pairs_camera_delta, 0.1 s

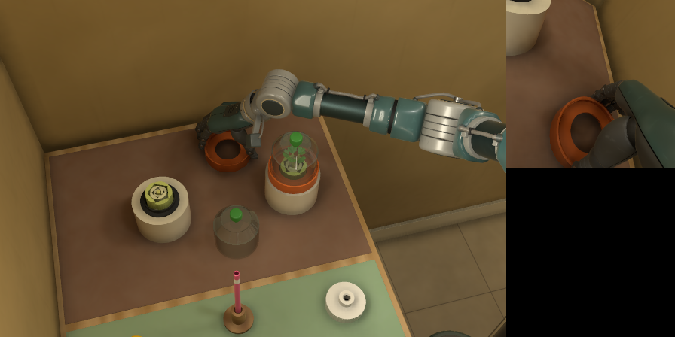R -57 -43 1392, 1 56 83, -96 -23 16, 96, tips 15 -13 123, 21 102 125, 4 101 125, -12 99 122, -27 99 105. Base. Camera 2013, 0 -56 -83

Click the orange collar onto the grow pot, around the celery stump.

position x=+0 y=+0 z=+1 grip=-16 thumb thumb_x=+1 thumb_y=+33 thumb_z=+4 index index_x=-1 index_y=-20 index_z=+2 middle middle_x=+0 middle_y=-8 middle_z=+1 ring ring_x=+0 ring_y=-4 ring_z=+0 little little_x=+0 little_y=-3 little_z=+1 | base forward=+0 left=+0 turn_left=+0.0
